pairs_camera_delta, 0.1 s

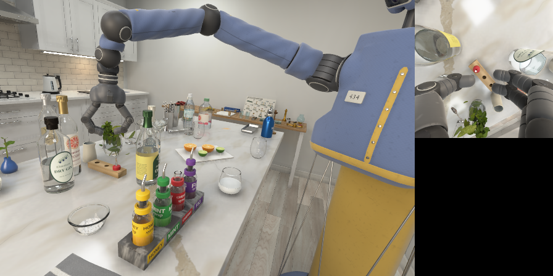R -357 -17 753, -13 95 28, -90 0 -43, 32, tips 0 -28 158, 15 27 160, -15 27 161. Base. Camera 423, 9 -95 -29

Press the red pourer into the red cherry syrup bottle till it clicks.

position x=+2 y=+26 z=+43 rotation rx=+0.0 ry=-0.5 rz=-0.2 grip=-1 thumb thumb_x=+0 thumb_y=+0 thumb_z=+0 index index_x=+0 index_y=+0 index_z=+0 middle middle_x=+0 middle_y=+0 middle_z=+0 | base forward=+0 left=+0 turn_left=+0.0
